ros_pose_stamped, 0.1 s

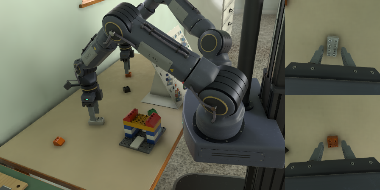R 519 -467 44, 1 0 -100, 8 -100 0, 48. L 550 -1 45, 0 0 -100, 9 -100 0, 47. Base. Camera 141 846 639, 20 -85 -49, -98 -18 -7
right_pose: {position: {x: 0.5188, y: -0.4674, z: 0.0440}, orientation: {x: -0.999, y: -0.039, z: -0.003, w: 0.001}}
right_gripper: {position: 0.0484}
left_pose: {position: {x: 0.5496, y: -0.0008, z: 0.0453}, orientation: {x: -0.999, y: -0.044, z: -0.001, w: 0.000}}
left_gripper: {position: 0.0475}
base: {forward: 0.0000, left: 0.0000, turn_left: 0.000}

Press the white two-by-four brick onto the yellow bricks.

right_pose: {position: {x: 0.5187, y: -0.4675, z: 0.0439}, orientation: {x: -0.999, y: -0.040, z: -0.003, w: 0.001}}
left_pose: {position: {x: 0.5492, y: -0.0004, z: 0.0414}, orientation: {x: -0.999, y: -0.044, z: 0.000, w: 0.000}}
base: {forward: 0.0001, left: 0.0001, turn_left: 0.000}
